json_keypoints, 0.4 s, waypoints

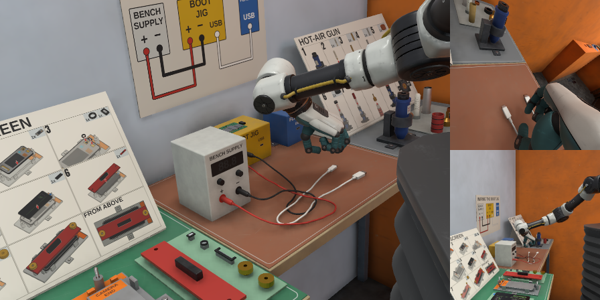R 168 -667 51, 1 -11 -99, -100 3 -2, 8, tips 17 30 106, 18 64 108, 6 43 74, -10 40 66, -21 39 59. Base. Camera 252 340 514, 13 -91 -40, -99 -10 -9
{"arm": {"points": [166.0, -654.6, 170.7, 181.6, -667.8, 51.6, 153.5, -667.0, 51.2], "thumb": [17.0, 30.5, 106.3], "index": [17.8, 63.8, 108.0], "middle": [6.2, 43.5, 74.3], "ring": [-9.9, 39.9, 66.2], "little": [-21.1, 39.4, 59.2]}, "base": [0.0, 0.0, 0.000]}

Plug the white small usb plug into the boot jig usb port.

{"arm": {"points": [157.8, -668.0, 138.5, 170.1, -681.3, 19.0, 142.0, -678.8, 19.2], "thumb": [17.0, 30.4, 106.3], "index": [17.6, 64.4, 107.8], "middle": [6.1, 43.5, 74.0], "little": [-20.8, 39.4, 59.3]}, "base": [0.1, -0.1, 0.001]}
